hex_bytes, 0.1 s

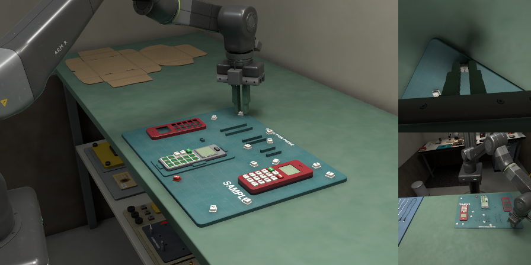R 78 483 1229, 0 100 0, 89 0 -46, 12. Base. Camera 507, -3 40 91, 100 6 0

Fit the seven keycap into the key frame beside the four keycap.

8018007CE7FF7F5807EB0800800800
